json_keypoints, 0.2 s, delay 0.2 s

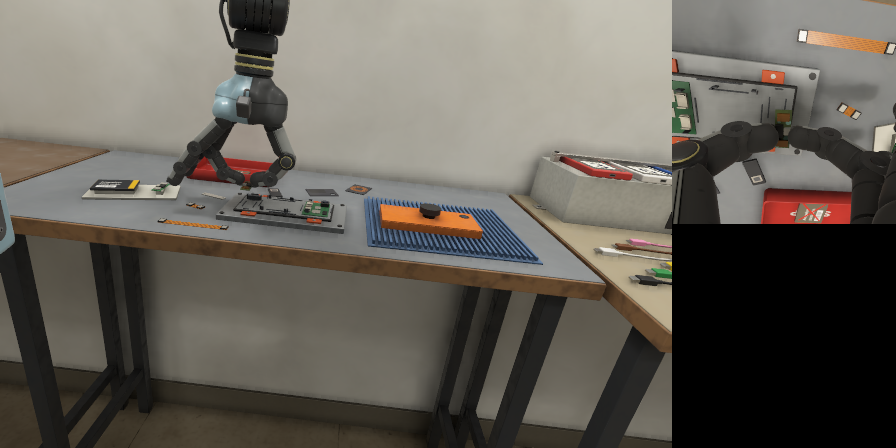R 544 -278 49, 0 5 -100, 17 98 5, 8, tips 0 -18 158, 30 111 168, 0 14 160, -30 111 168. Camera -128 -285 254, 90 -21 -37, -19 -98 10
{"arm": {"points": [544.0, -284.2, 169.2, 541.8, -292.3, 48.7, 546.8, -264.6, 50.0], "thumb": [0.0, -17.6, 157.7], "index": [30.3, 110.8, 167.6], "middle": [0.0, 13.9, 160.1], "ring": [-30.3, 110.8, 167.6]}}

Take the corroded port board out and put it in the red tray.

{"arm": {"points": [626.8, -257.2, 172.9, 627.8, -263.0, 52.3, 622.6, -238.5, 53.8], "thumb": [0.0, -16.5, 157.7], "index": [30.3, 117.1, 162.8], "middle": [0.0, 12.4, 159.5], "ring": [-30.3, 117.1, 162.8]}}
